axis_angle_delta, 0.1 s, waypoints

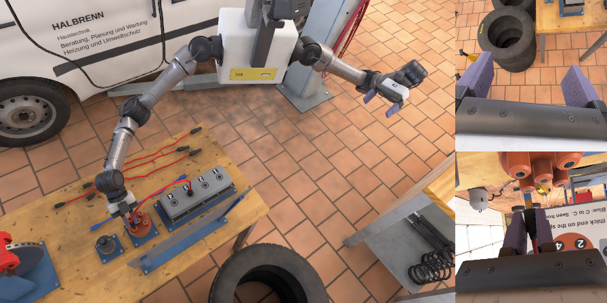R 656 -528 176, 62 32 -72, -47 88 0, 16. L 387 412 476, 45 -71 -55, -89 -36 -27, 94. Camera 1040 -337 1263, -52 16 -84, 12 99 11

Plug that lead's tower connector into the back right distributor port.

right position: -0.1 0.0 -1.2; rotation: 0.37 -0.93 -0.04 0.4; gripper: 0.0
left position: 0.0 0.0 0.0
